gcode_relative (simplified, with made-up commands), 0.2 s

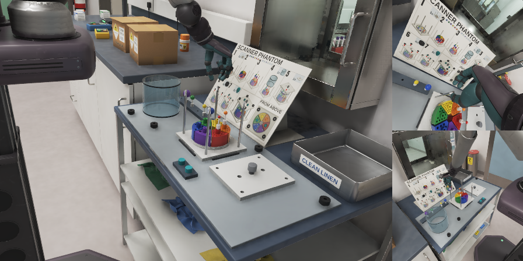R 575 135 991, 0 -5 -100, 100 -6 0, 21, tips 15 29 125, 24 65 126, 6 65 126, -10 40 66, -21 39 60. Base. Camera 48 -814 1317, 39 81 -44, 91 -41 6

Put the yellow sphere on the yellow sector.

G91 G1 X5.3 Y45.7 Z1.7 A0.4 B-1.0 C9.2 S20.8
